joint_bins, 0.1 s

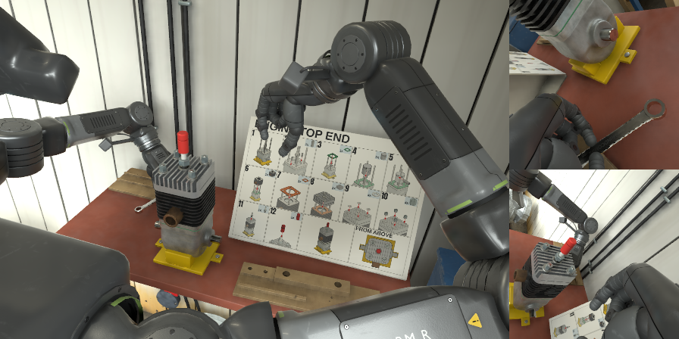R joints 116 65 -66 109 115 -77 -2, 436 -206 353, 10 14 -98, 56 81 18, 20, tips 16 22 124, 15 71 125, 6 43 74, -10 40 66, -22 39 59. L joints 94 15 -96 33 132 -83 -104, 626 121 28, 8 -4 -100, 42 91 0, 2, tips 18 -34 106, 19 -57 108, 6 -45 63, -10 -43 56, -22 -42 51. Torso joints 187. Base. Camera -108 -326 633, 82 23 -52, 30 -95 5

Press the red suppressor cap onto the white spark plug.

128 128 128 128 128 128 128 53 128 128 128 128 128 128 128 128 128 128 128 128 128 128 128 128 133 129 131 125 121 118 0 128 128 128 128 128 128 128 128 128 128 128 128 128 128 128 128 128 128 128
